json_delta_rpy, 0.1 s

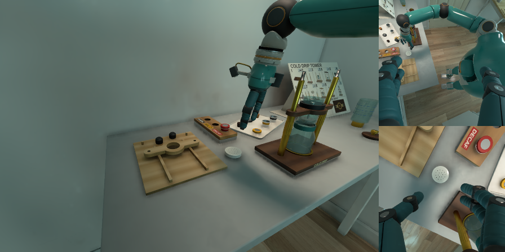R 577 -237 892, 10 11 -99, 77 -64 1, 62, tips 0 -40 145, 12 39 147, -12 39 147. L 380 85 1381, -16 -67 -72, -98 5 17, 126, tips 0 75 145, 12 -74 147, -12 -74 147. Base. Head -9 24. Camera 199 -14 1051, 90 -14 -41, -15 -99 0

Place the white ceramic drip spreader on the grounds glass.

{"right": {"position": {"x": 0.9, "y": 4.1, "z": -14.0}, "rotation": {"roll": 0.8, "pitch": -0.5, "yaw": -2.6}, "grip": 0.50}}
